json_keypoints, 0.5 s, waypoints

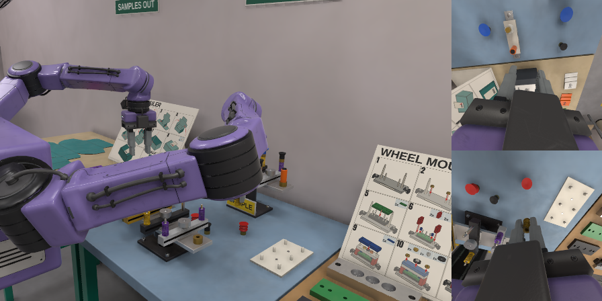R 527 -237 134, 1 0 -100, 54 -84 1, 14. L 493 147 171, 0 -1 -100, -96 27 0, 38. Base. Camera -80 -779 477, 69 67 -27, 70 -71 4
{"right": {"points": [526.3, -236.9, 254.2, 518.1, -222.6, 134.2, 536.7, -251.3, 134.3]}, "left": {"points": [492.5, 147.2, 291.2, 464.5, 154.4, 171.2, 520.5, 138.8, 171.3]}, "base": [0.0, 0.0, 0.000]}

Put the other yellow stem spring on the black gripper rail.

{"right": {"points": [449.7, -131.3, 276.0, 444.3, -122.2, 156.1, 455.4, -139.3, 156.0]}, "left": {"points": [492.5, 147.1, 291.5, 464.6, 154.2, 171.5, 520.6, 138.7, 171.6]}, "base": [0.1, 0.0, 0.000]}
